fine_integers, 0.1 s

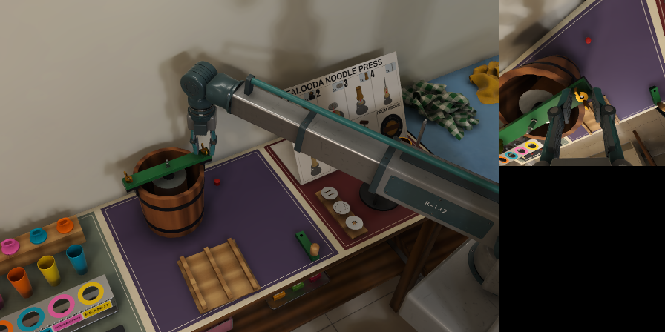R 779 274 222, 0 0 -100, -68 -73 0, 32. Base. Camera -62 837 1234, 52 -44 -73, -64 -77 1
77885,27426,22244,-29211,11495,-30,3216,0,0,0

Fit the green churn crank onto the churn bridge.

77880,27425,22943,-29204,11515,-28,3219,1,4,1
